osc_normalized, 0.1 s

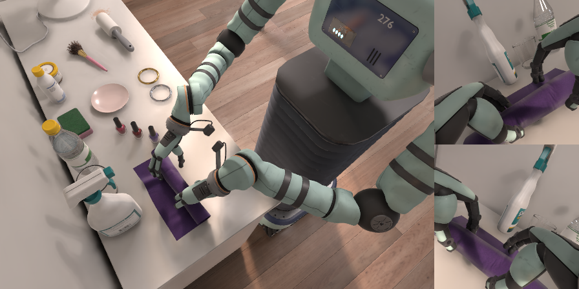R 543 -81 34, 14 35 -93, 98 6 17, 54, tips 13 6 104, 18 72 106, 3 72 105. L 542 2 27, 14 -33 -93, -99 -6 -13, 30, tips 13 -15 105, 18 -58 106, 3 -58 106. Base. Camera 610 224 718, -28 -39 -88, -83 55 2

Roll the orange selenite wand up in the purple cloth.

[0.016, 0.001, -0.007, 0.011, -0.106, 0.001, -0.33, 0.000, 0.000, 0.000, 0.000, 0.000, 0.000, 0.000, 0.000, 0.000, 0.015, 0.001, -0.002, -0.010, 0.217, 0.001, 0.64, 0.000, 0.000, 0.000, 0.000, 0.000, 0.000, 0.000, 0.000, 0.000, 0.000, 0.000, 0.000]
